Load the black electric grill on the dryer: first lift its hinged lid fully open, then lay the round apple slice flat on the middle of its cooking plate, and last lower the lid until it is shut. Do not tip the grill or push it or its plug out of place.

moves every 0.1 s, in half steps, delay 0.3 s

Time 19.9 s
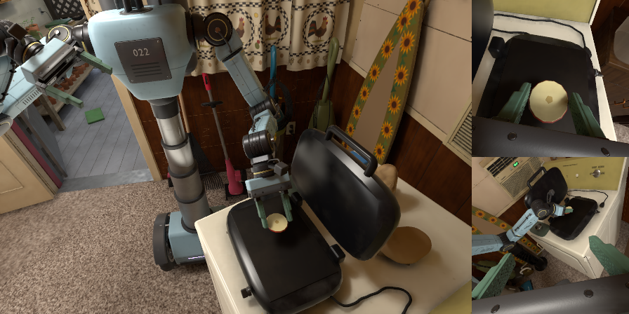C540 R414559390584552486470525408110e314583403 L519645349519572433404500472058e518624458

L504532488
L503542486e502498495
L504544488e510492494
L503536492
L501528497
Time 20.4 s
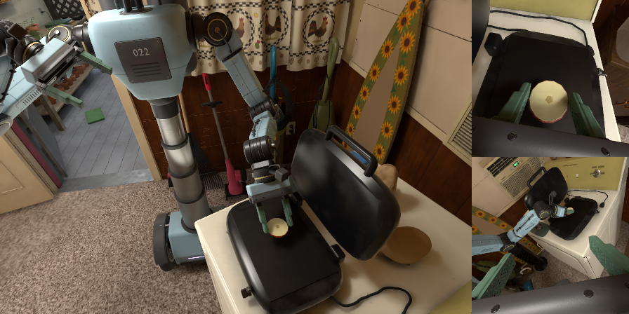C540 R414559390584552486470525408110e314583403 L520651347519572433404500472058e517624457

L498520501
L498514501
L500508500
L500504500500500500518
hold
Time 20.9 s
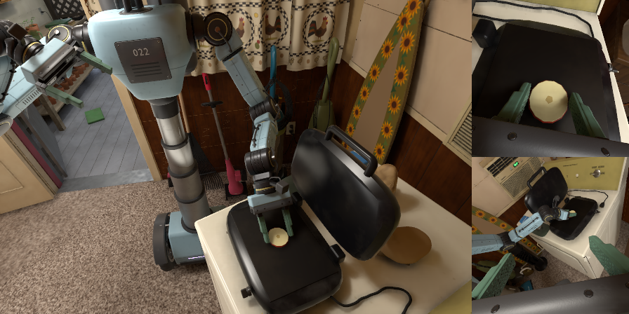C540 R414559390584552486470525408110e314583403 L520658346520571433404500472058e518624457

hold
hold
hold
hold
hold
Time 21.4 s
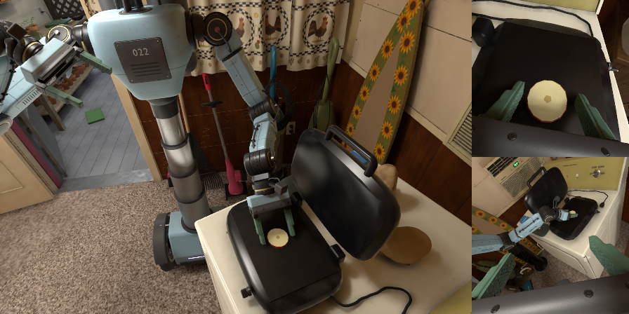C540 R414559390584552486470525408110e314583403 L520658346520571432404500472076e517624457

L502484506
L500458511502500499500
L499430513499500498500
L502414514498498496500e517490499
L504404514498498496500e517488493
L507396512498498496500e522482484
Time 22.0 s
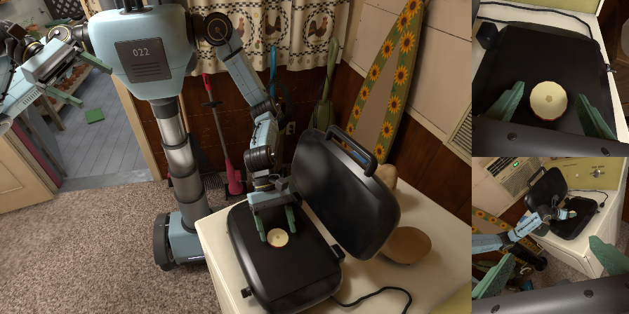C540 R414559390584552486470525408110e314583403 L520652347520571433404500472076e520622457

L512394512498498496500e524478479
L515394515498496496500e524474475
L518394516498496496500e525472472
L520396516498498494500e524468470
L525396518498498494500e532460472
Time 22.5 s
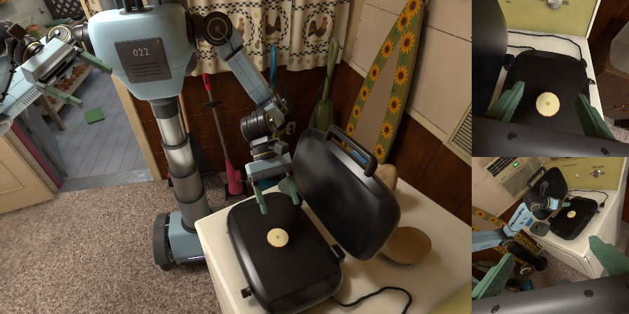C540 R414559390584552486470525408110e314583403 L521628351523570432405503470076e525619455

L531400522498496496500e550444479
L537404526498498496500e563428491
L545410531500498496500e574416511
L559422538498496496500e570420532
L569442545498498496500
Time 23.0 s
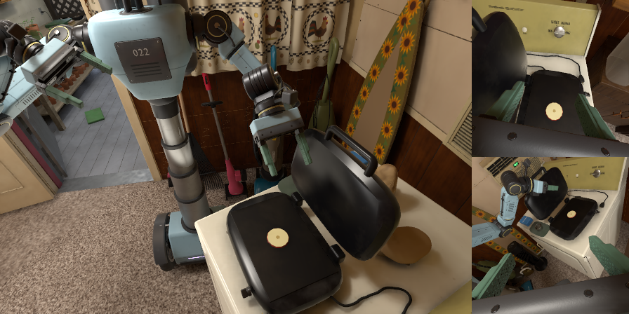C540 R414559390584552486470525408110e314583403 L528596357529567431406507467076e538604448

L574470547498498496500
L572496544e523490571
L560512534499498498500
L542516524
L522508512
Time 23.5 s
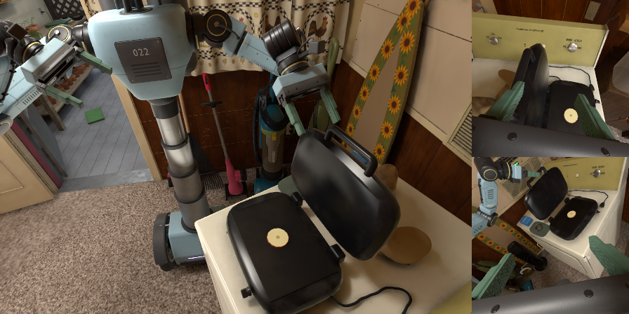C540 R414559390584552486470525408110e314583403 L545580368533565431407510465076e551591462

hold
hold
hold
L500502500
L501502497500500500460
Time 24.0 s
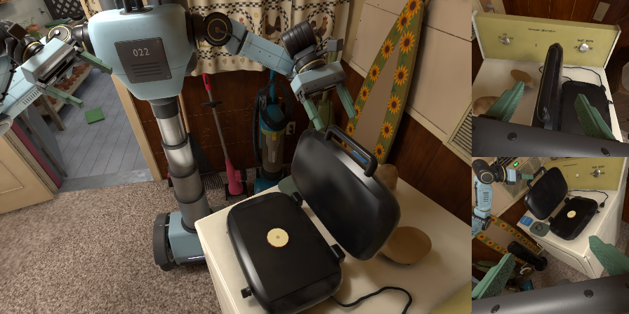C540 R414559390584552486470525408110e314583403 L553582373534564431407510464076e552591468

L510506483500500500460
L520512466500500500464
L524522458
L519528462
L514526470
L510520478499500498500e491514489
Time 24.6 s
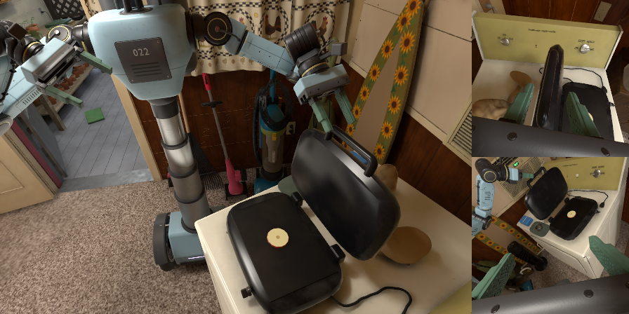C540 R414559390584552486470525408110e314583403 L556584368534564431407510464035e552591465

L506512489
hold
hold
L500500500500500500482
hold
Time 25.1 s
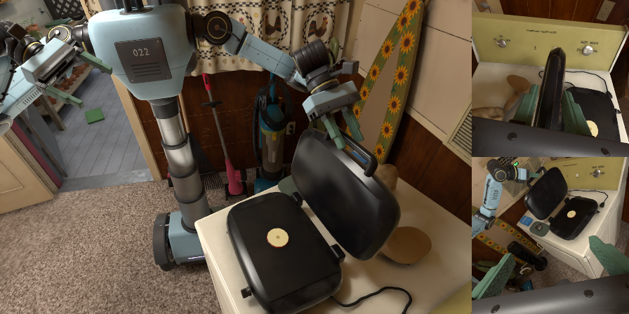C540 R414559390584552486470525408110e314583403 L559590361534564431407511464034e550593463

hold
hold
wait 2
L482496494501500497500
L464494487501500493500
L443494478502500490500
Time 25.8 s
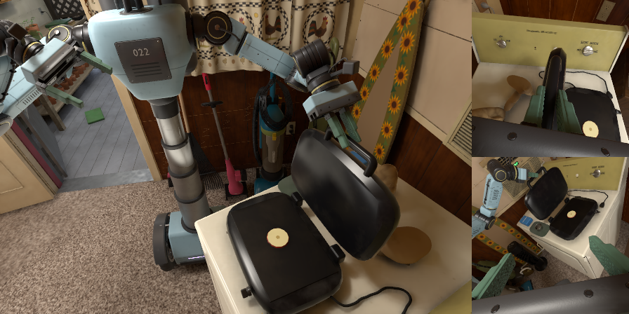C540 R414559390584552486470525408110e314583403 L559590361534564431407511464018e550593463

L430496473505500487500
L417502467505500487500e467516431
L409508464505500485500e456522425
L407516463506500484500e452520427
L407524463506500482500e447518431
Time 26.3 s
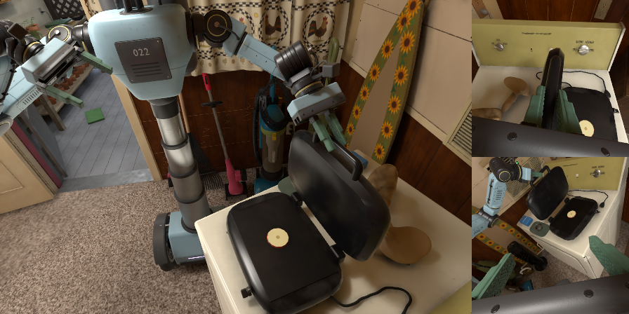C540 R414559390584552486470525408110e314583403 L546589356540563433409520465018e546594450

L412532465506500482500e444520439
L414540466506500484500
L420548468506500484500
L422554469506500484500
L428560472506500484500
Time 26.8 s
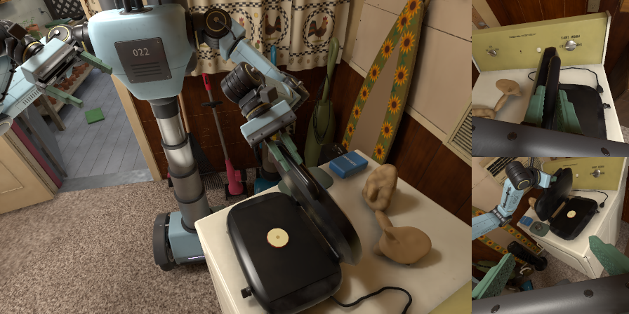C540 R414559390584552486470525408110e314583403 L521595347550560437414537466018e531599432

L430566473505502485500
L437572474505502485500
L442576476506500484500
L448580480506500484500
L454584482506500484500
